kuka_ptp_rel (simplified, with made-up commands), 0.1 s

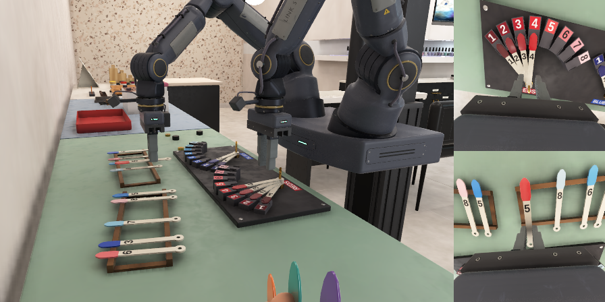R joints -16 62 0 73 -25 53 35, 562 -40 69, 1 0 -100, -4 -100 0, 12. L joints -9 33 3 130 -48 29 63, 330 144 83, 0 0 -100, 11 -99 0, 24. Torso joints 533. Base. Camera 701 832 330, -35 -90 -27, -93 36 1

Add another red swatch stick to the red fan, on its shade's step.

R: PTP_REL {A1 -0.97, A2 -2.44, A3 0.47, A4 4.78, A5 -1.34, A6 -1.91, A7 3.16}
R: GRIP(0.0)
L: PTP_REL {A1 2.42, A2 0.49, A3 0.63, A4 -2.40, A5 0.72, A6 1.14, A7 -3.92}
SET_torso({t1 1.0})
